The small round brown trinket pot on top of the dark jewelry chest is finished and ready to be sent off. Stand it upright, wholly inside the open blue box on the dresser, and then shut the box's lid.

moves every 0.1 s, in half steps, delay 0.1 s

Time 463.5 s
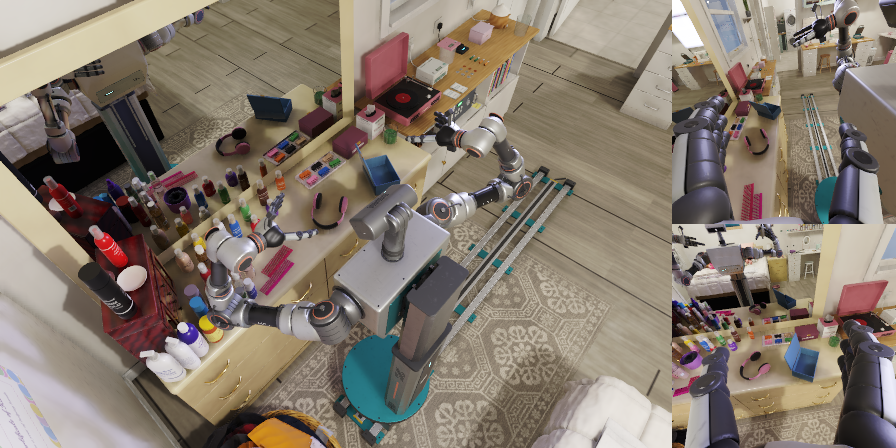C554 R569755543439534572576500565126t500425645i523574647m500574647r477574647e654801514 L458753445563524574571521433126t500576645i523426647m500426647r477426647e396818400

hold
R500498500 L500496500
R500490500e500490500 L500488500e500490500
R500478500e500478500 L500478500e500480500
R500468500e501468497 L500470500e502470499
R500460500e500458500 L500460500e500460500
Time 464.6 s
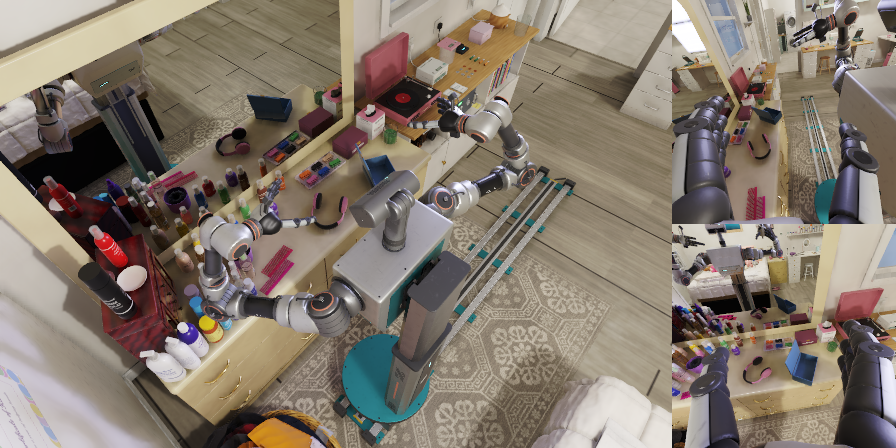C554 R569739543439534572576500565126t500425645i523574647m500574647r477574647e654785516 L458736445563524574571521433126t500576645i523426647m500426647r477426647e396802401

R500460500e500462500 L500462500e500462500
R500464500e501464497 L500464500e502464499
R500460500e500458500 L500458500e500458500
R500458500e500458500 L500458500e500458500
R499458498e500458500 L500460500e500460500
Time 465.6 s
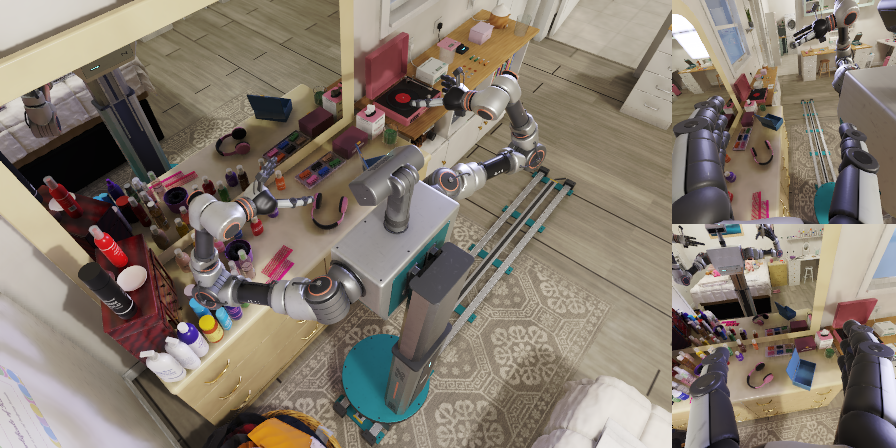C554 R569716543439534572576500565126t500425645i523574647m500574647r477574647e654763516 L458714445563524574571521433126t500576645i523426647m500426647r477426647e396779401

R500462500e500462500 L500462500e500462500
R500464500e501464497 L500464500e500464500
R500464500e500464500 L500464500e500464500
R500468500e501468497 L500468500e502468499
R500478500e505476487 L500478500e505478496
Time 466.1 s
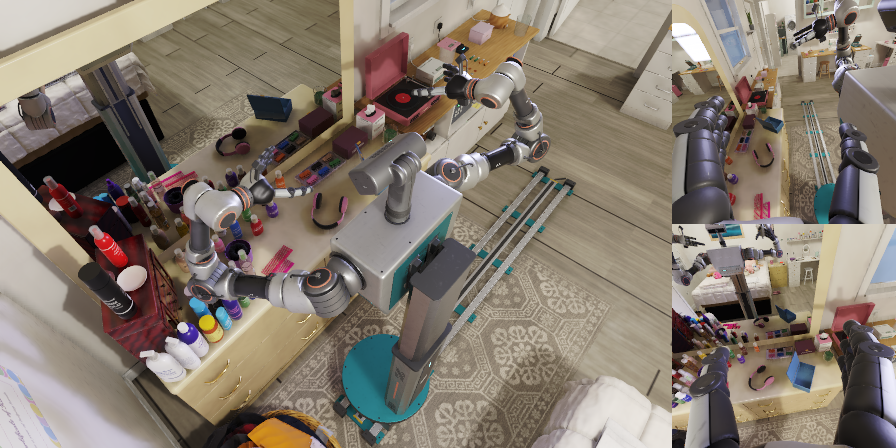C554 R569705543439534572576500565126t500425645i523574647m500574647r477574647e654751516 L458703445563524574571521433126t500576645i523426647m500426647r477426647e396767401

R500488500e504488490 L500488500
hold
hold
hold
hold
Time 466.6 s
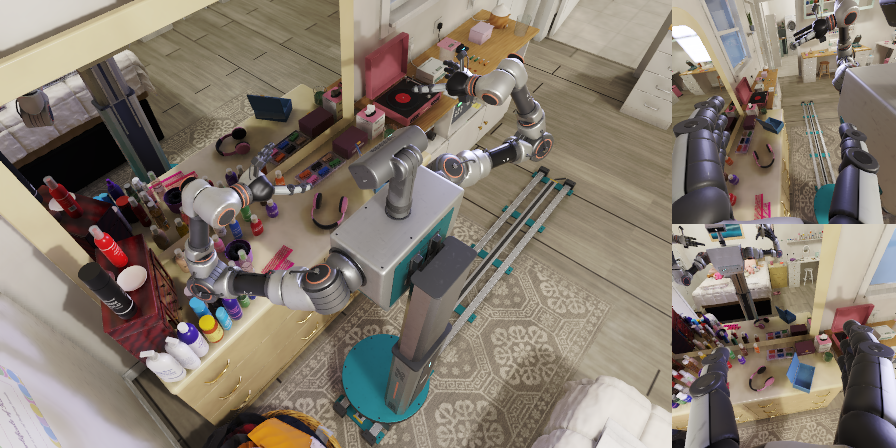C554 R569704543439534572576500565126t500425645i523574647m500574647r477574647e654749514 L458701445563524574571521433126t500576645i523426647m500426647r477426647e397766400

hold
B500500501
B500500505
B500500511
B500501517
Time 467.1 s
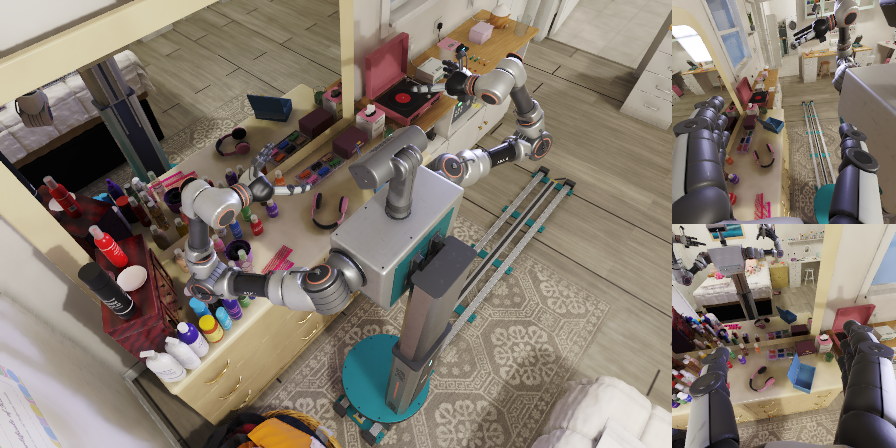C554 R568704543438534571575500566126t500425645i523574647m500574647r477574647e654749515 L458701445562524575572521434126t500576645i523426647m500426647r477426647e397766399

B500501523
B500501528
B500501533
B500501538
B500501543
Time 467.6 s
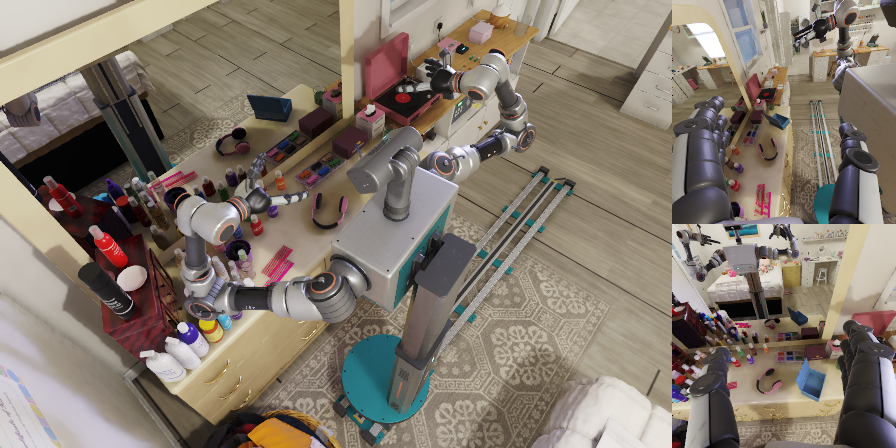C554 R554704545431534564568500573126t500425645i523574647m500574647r477574647e643749525 L455701436554524581578521441126t500576645i523426647m500426647r477426647e398766386

B500501547
B500502552
B501502556
B501502560
B500503564
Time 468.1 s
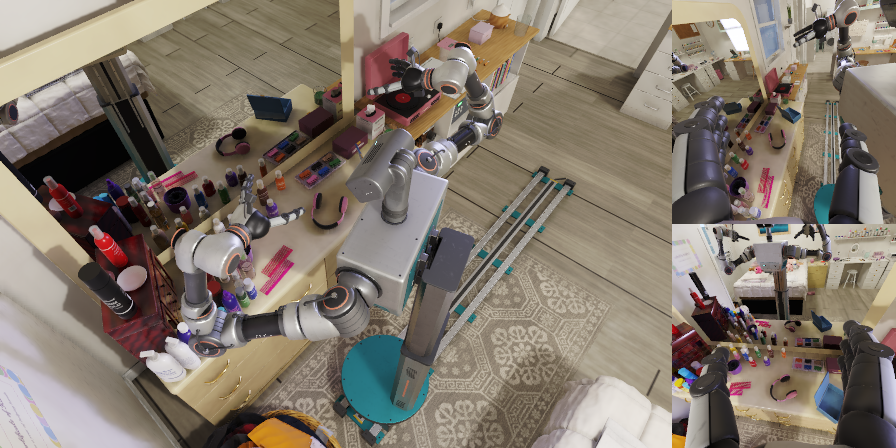C554 R527704544420534550553500585126t500425645i523574647m500574647r477574647e620749542 L451701418537524590588521458126t500576645i523426647m500426647r477426647e405766359

B501503568
B502503571
B501503574
B501503577
B502503579
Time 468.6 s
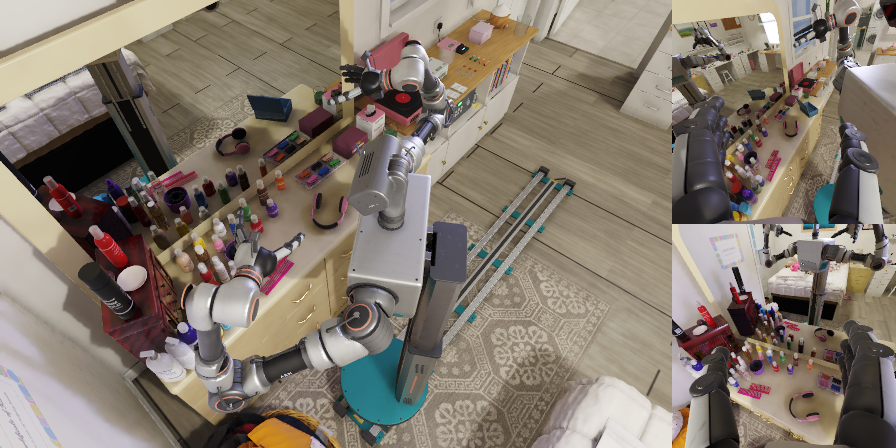C554 R491704535410534527528500596126t500425645i523574647m500574647r477574647e582749557 L451701393512524596596521483126t500576645i523426647m500426647r477426647e422766325

B503503581
B503503582
B502503584
B503503585
B504503585
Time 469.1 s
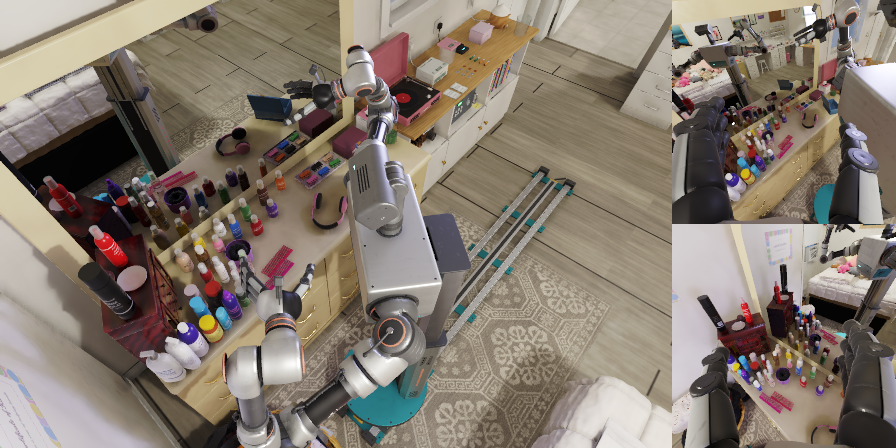C554 R452704513406534497497500600126t500425645i523574647m500574647r477574647e533749562 L459701366481524595597521514126t500576645i523426647m500426647r477426647e452766292

B503503585
B503502585
B504502585
B504502584
B504501582
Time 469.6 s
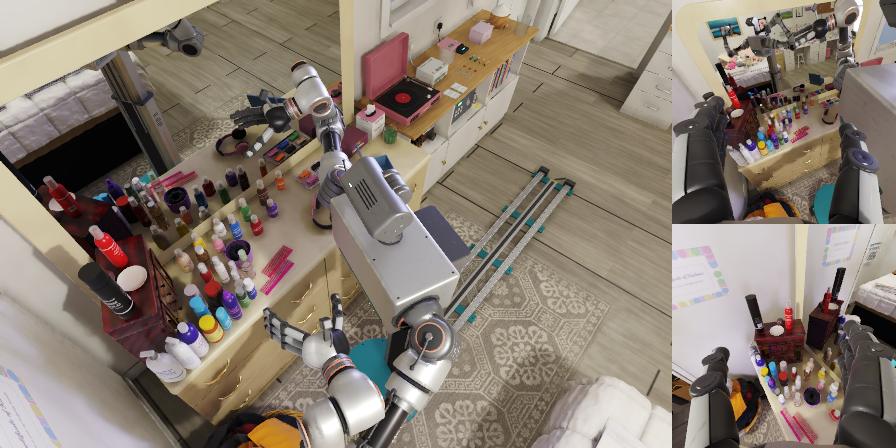C554 R422704478412534467465500594126t500425645i523574647m500574647r477574647e483749551 L476701341452524584587521544126t500576645i523426647m500426647r477426647e493766269

B504501580
B504501579
B503501577
B503501574
B503500570
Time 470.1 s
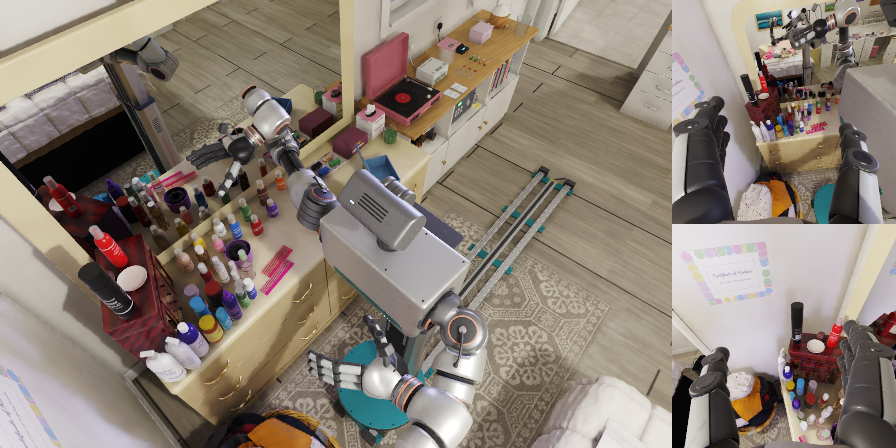C554 R404704440426534442439500579126t500425645i523574647m500574647r477574647e440749527 L496701325429524566570521568126t500576645i523426647m500426647r477426647e535766261

B503500567
B502500564
B502500560
B502500556
B502499552
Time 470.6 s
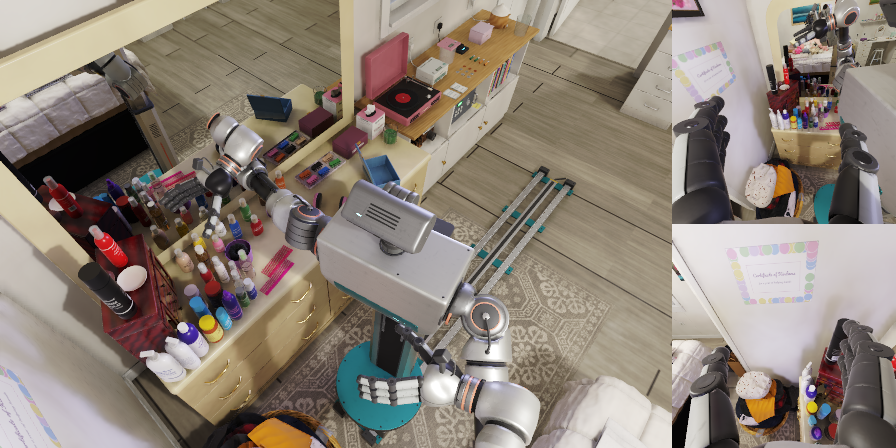C554 R399704404443534425420500560126t500425645i523574647m500574647r477574647e408749493 L518701317414524545550521584126t500576645i523426647m500426647r477426647e576766267

B501500547
B500500542
B500500537
B500500532
B500500527
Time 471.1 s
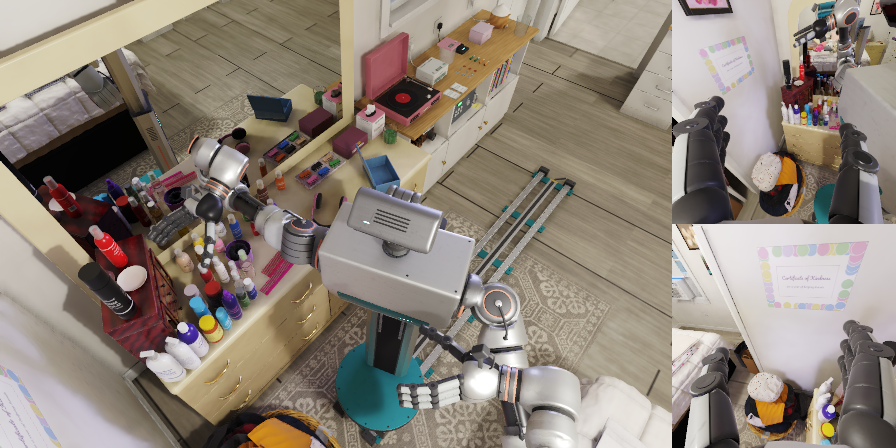C554 R400704384455534417412500548126t500425645i523574647m500574647r477574647e397749476 L530701316408524532537521591126t500576645i523426647m500426647r477426647e593766273

B500500522
B500500516
B500500510
B500500505
hold
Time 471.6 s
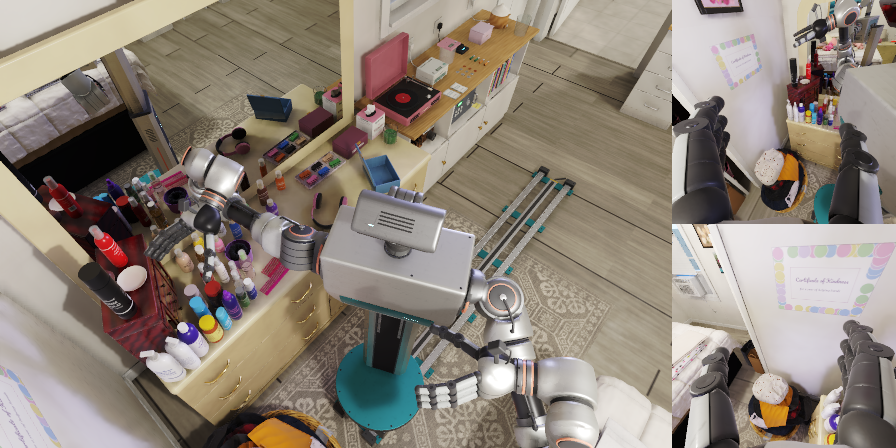C554 R402704376460534415409500542126t500425645i523574647m500574647r477574647e392749465 L536701316407524526531521593126t500576645i523426647m500426647r477426647e603766278

hold
hold
R484506509504502498500t500501500i500499500m500499500r500499500
R465510519507502497500t500506500i500494500m500494500r500494500
R443516530511504495500t500512500i500488500m500488500r500488500
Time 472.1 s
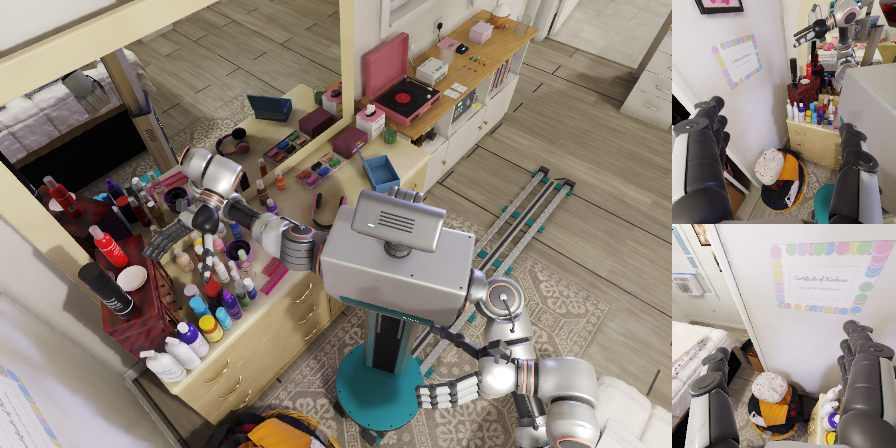C554 R399705377460536416410499543126t500425645i523573647m500573647r477573647e392750466 L536701316407524526531521593126t500576645i523426647m500426647r477426647e603766278

R427522539516506496500t500511500i500489500m500489500r500489500
R418526542517508495500t500509499i500490499m500490499r500490499e520516518
R412526545519508494500t500507499i500489499m500489499r500489499
R410528544521508493500t500506500i500489500m500489500r500489500
R410528544521508493500t500506500i500488500m500488500r500488500
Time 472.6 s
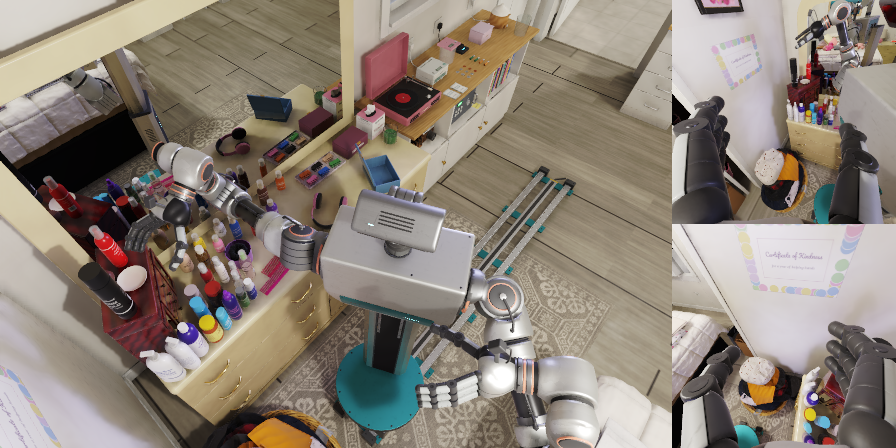C554 R376712389458552425412497547096t500440645i523554646m500554646r477554646e399755473 L536701316407524526531521593126t500576645i523426647m500426647r477426647e603766278

R411528546519508494500t500507500i500494500m500494500r500494500e508494510
R410526548519510494500t500508500i500495500m500495500r500495500e502492504
R409526546521510493500t500509500i500495500m500495500r500495500e503478507
R410528544522508495500t500510500e511462517
R410528544520508496500t500502500i500497500m500497500r500497500e511462517
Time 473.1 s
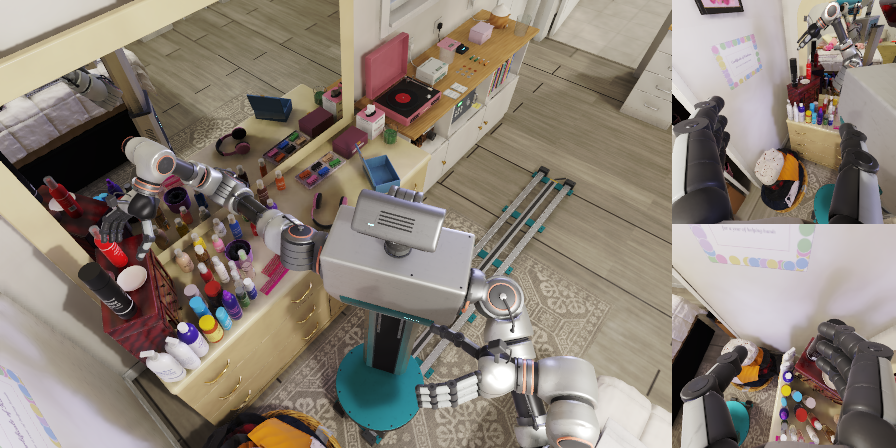C554 R351720402458567439415494552077t500450645i523544647m500544647r477544647e401750475 L536701316407524526531521593126t500576645i523426647m500426647r477426647e603766279

R411526546520510496500t500510500i500493500m500493500r500493500e496464502
R410528544522510495500t500502499i500499500m500499500r500499500e488470492
R409532542522510495500t500503499e484468487
R408536540524510495500e480466482
R409540537527512493500i500502500m500502500r500502500e475464476 Le502500499
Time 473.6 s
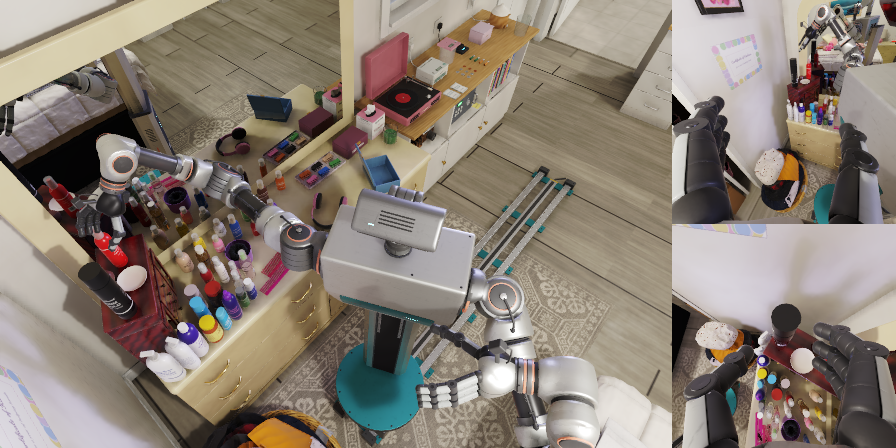C554 R326729415459580457418488556069t500455645i523542647m500542647r477542647e398741473 L536701316407524526531521593126t500576645i523426647m500426647r477426647e603766279

R412542532529512492500e472462468
R415548529531512491500e466466460
R423552523533514491500e467468457
R431556516534514493500
R444554506532512493500
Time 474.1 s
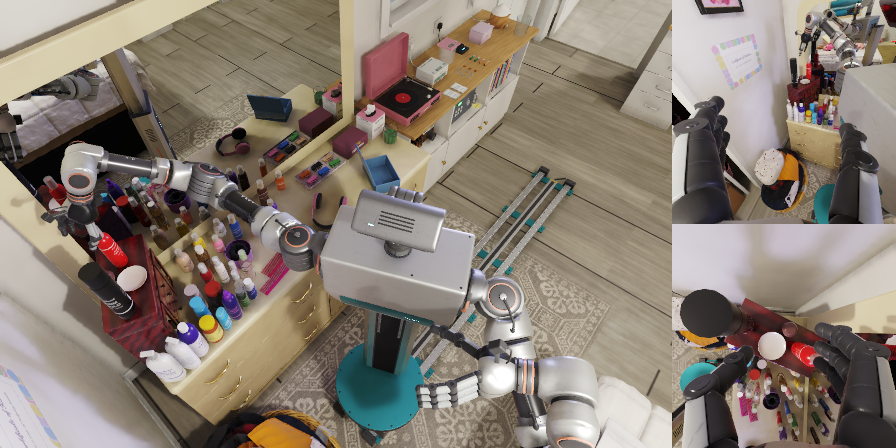C554 R305743423465592485423480560070t500455645i523543647m500543647r477543647e390732463 L536701316407524526531521593126t500576645i523426647m500426647r477426647e603766278

R457550500529512492500
R471538499524508495500
R481524497516506498500
R490512498
R496504500504502500500
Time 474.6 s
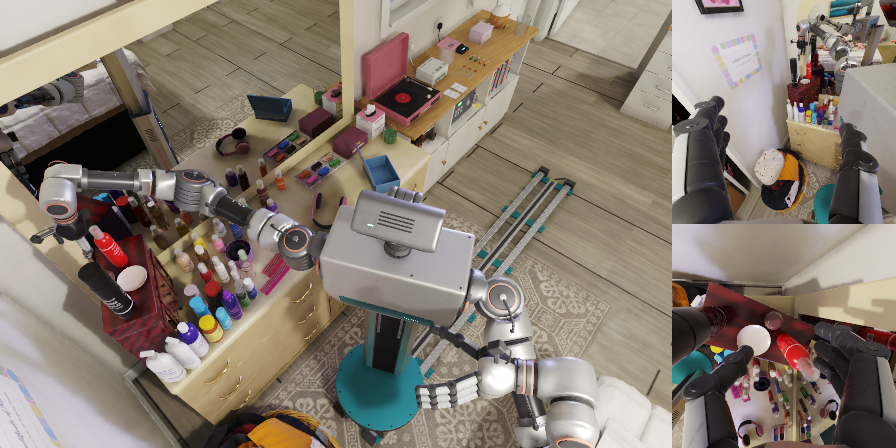C554 R297752424469595505426473561070t500455645i523543647m500543647r477543647e384729455 L536701316407524526531521593126t500576645i523426647m500426647r477426647e603766278

hold
hold
hold
R496518500500500496500
R492538501501500491500
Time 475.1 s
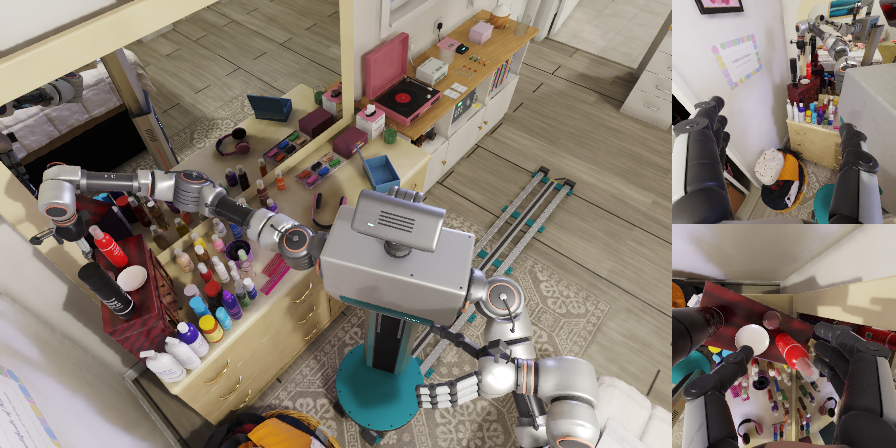C554 R297753424469595506426473561070t500455645i523543647m500543647r477543647e384729454 L536701316407524526531521593126t500576645i523426647m500426647r477426647e603766278

R486560503502500484500
R483576505505500481500
R480590504506502478500
R480594504505502476500
R484590504503500481500
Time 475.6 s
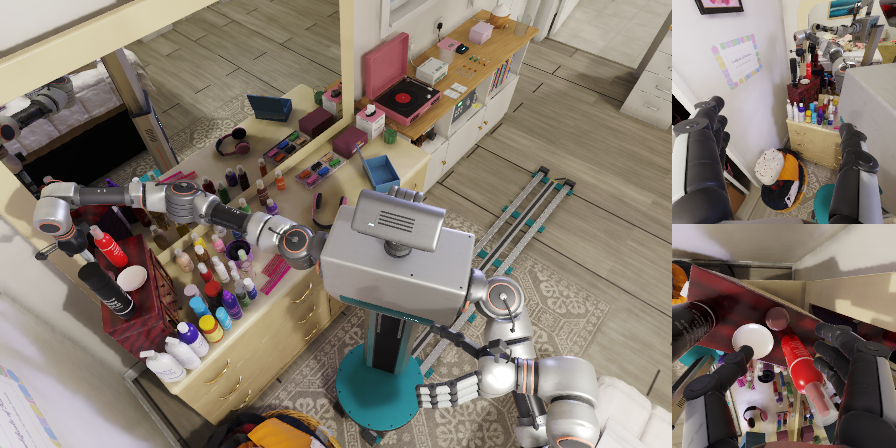C554 R293772425487599509422484561070t500455645i523543647m500543647r477543647e380731446 L536701316407524526531521593126t500576645i523426647m500426647r477426647e603766278

R490578502502500488500
R496558502
R501540502
R502520504500500500500
R500506500
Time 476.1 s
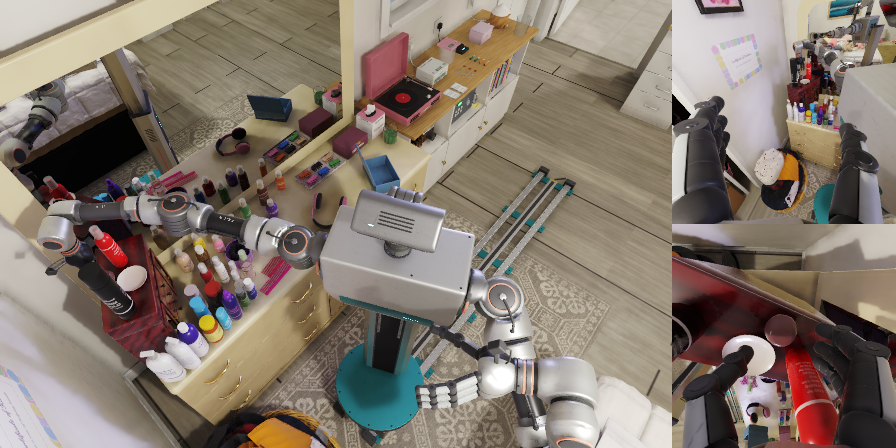C554 R292789426495599510421489561070t500455645i523543647m500543647r477543647e376735437 L536701316407524526531521593126t500576645i523426647m500426647r477426647e603766278

hold
hold
hold
hold
R498518501
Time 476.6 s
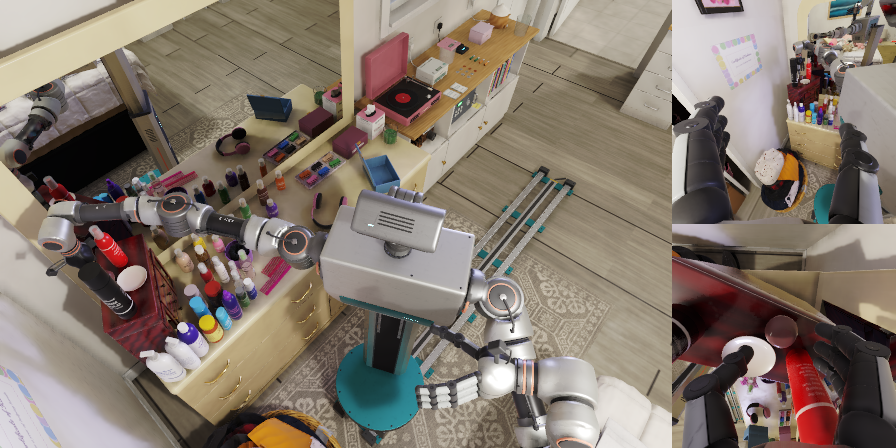C554 R292790425495599510421490561070t500455645i523543647m500543647r477543647e376735437 L536701316407524526531521593126t500576645i523426647m500426647r477426647e603766278

R497540499
R497548497
R497548499t500503500i500497500m500497500r500497500
R498542501i500499500m500499500r500499500
R498534501t500509500i500496500m500496500r500496500
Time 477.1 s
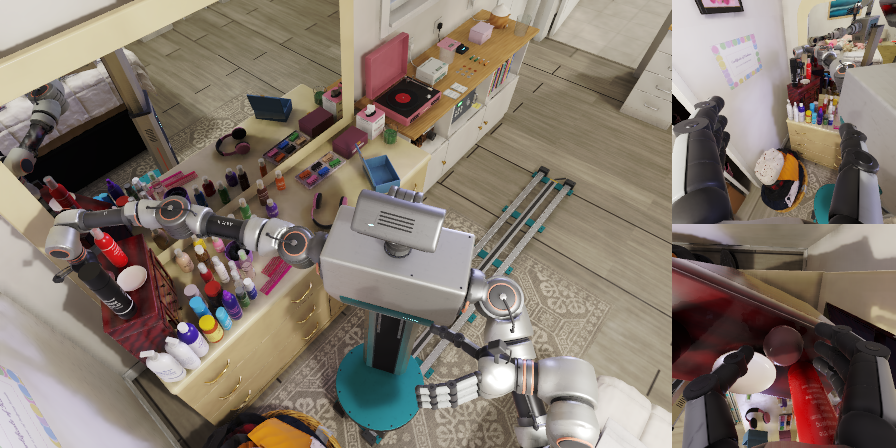C554 R291801425495599511421490561069t500456645i523542647m500542647r477542647e376737435 L536701316407524526531521593126t500576645i523426647m500426647r477426647e603766278

R500518500t500501500i500499500m500499500r500499500
Rt500507500i500496500m500496500r500496500
Rt500499500i500499500m500499500r500499500
Rt500503500i500497500m500497500r500497500
Rt500505500i500495500m500495500r500495500
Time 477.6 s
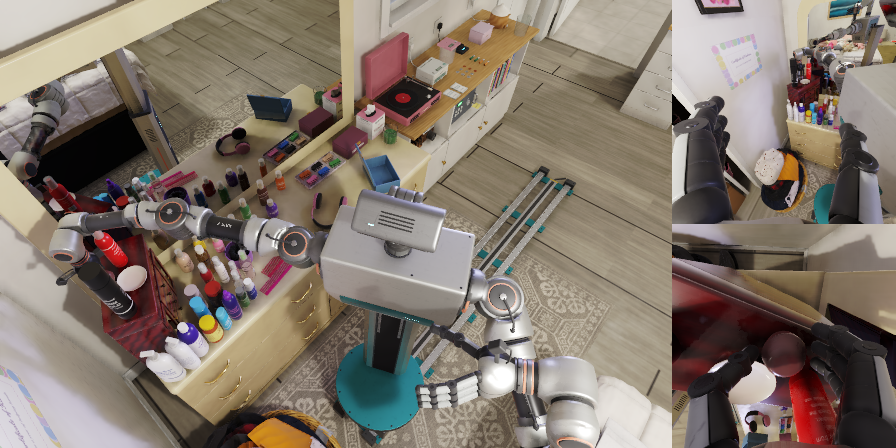C554 R291804425495599510421490561060t500461645i523539647m500539647r477539647e375738435 L536701316407524526531521593126t500576645i523426647m500426647r477426647e603766278

Rt500505500
Rt500505500i500495500m500495500r500495500
Rt500505500i500495500m500495500r500495500
Rt500505500i500495500m500495500r500495500
Rt500499500i500495500m500499500r500495500
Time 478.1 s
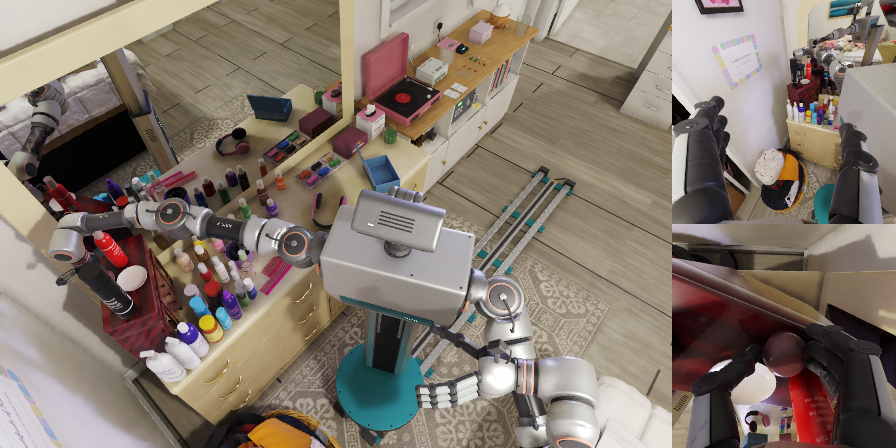C554 R291804425495599510421490561049t500466645i523532647m500534647r477532647e375738435 L536701316407524526531521593126t500576645i523426647m500426647r477426647e603766278

Rt500499500i500495500r500495500
R500502500i500495500r500495500
Ri500495500r500500499
Ri500495500r500501500
Ri500495500
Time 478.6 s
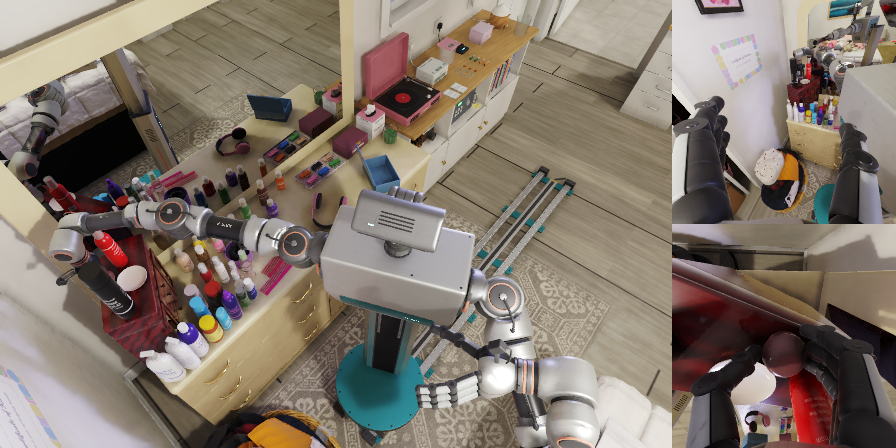C554 R291804425495599510421490561051t500465645i523526647m500533647r477529647e375738435 L536701316407524526531521593126t500576645i523426647m500426647r477426647e603766278

Ri500495500
R500500500i500495500
Ri500495500
Ri500495500
Ri500495500
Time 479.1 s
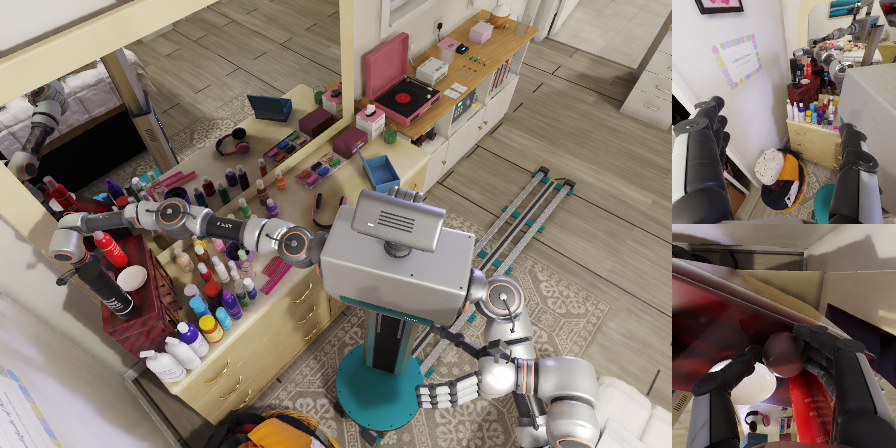C554 R291804425495599510421490561051t500465645i523519647m500534647r477530647e375738435 L536701316407524526531521593126t500576645i523426647m500426647r477426647e603766278

Ri500495500
Ri500495500
Rt500504499i500498499m500498499r500498499
Rt500511498i500497498m500494499r500494499
Rt500517496i500494497m500492498r500491498
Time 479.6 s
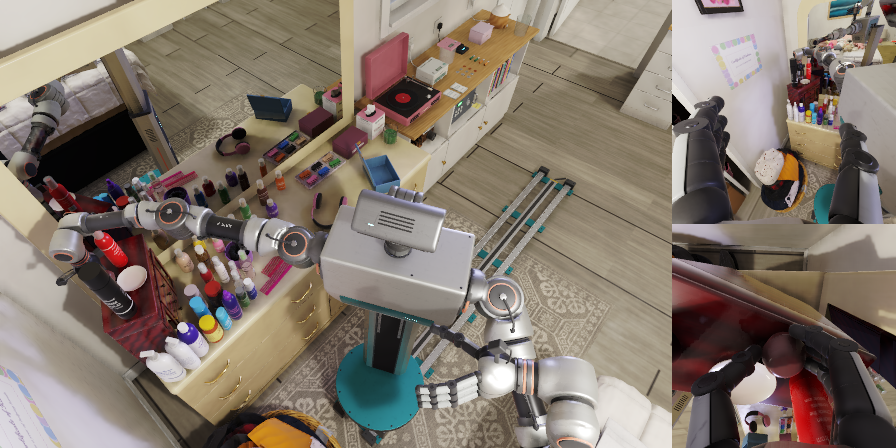C554 R291804425495599510421490561050t500465645i523515647m500533646r477530646e375738435 L536701316407524526531521593126t500576645i523426647m500426647r477426647e603766278

Rt500517496m500492499
Ri500493497m500490498r500490498
Ri500493498
hold
Ri500495499
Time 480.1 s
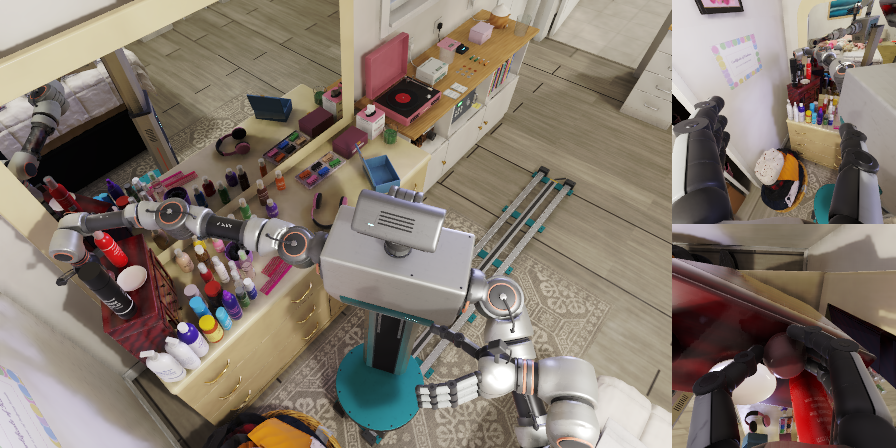C554 R291804425495599510421490561046t500468644i523512646m500532646r477529646e375738435 L536701316407524526531521593126t500576645i523426647m500426647r477426647e603766278

R500498500
R500486500502502499500
R499468498
R501446497
R502426499501500502500
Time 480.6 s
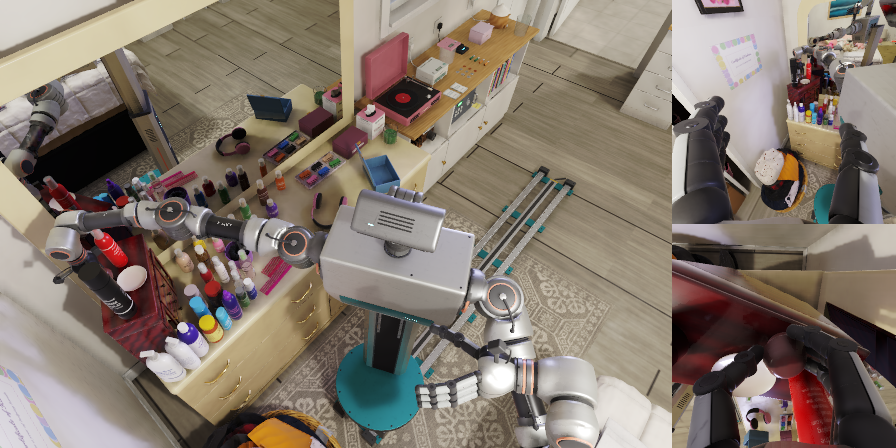C554 R291797425495599511422490561046t500468644i523512646m500532646r477529646e375737435 L536701316407524526531521593126t500576645i523426647m500426647r477426647e603766278

R504410498500500504500
R507400501499500509500e510486530
R512396502498498516500e519488551
R515396500496498521500
R522400500495502524500
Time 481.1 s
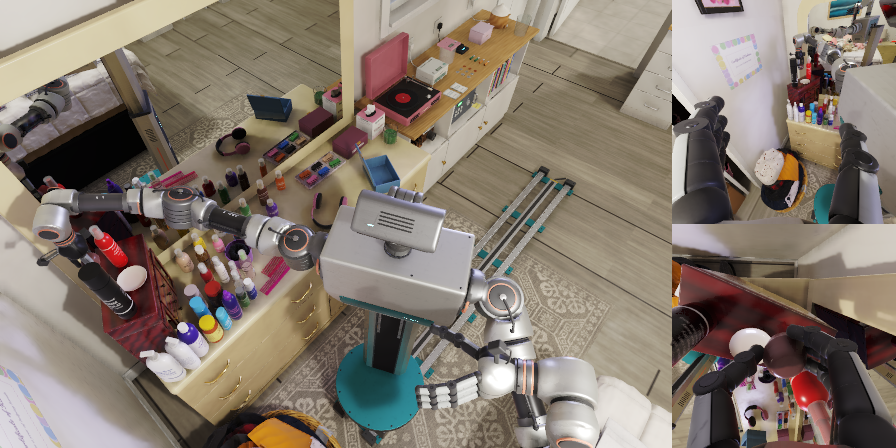C554 R293770425483598508423482561046t500468644i523512646m500532646r477529646e379733446 L536701316407524526531521593126t500576645i523426647m500426647r477426647e603766279

R532404500494506522500
R558422500491514519500
R580446500489522515500
R596474502489528509500
R601494499486532503500e558494571
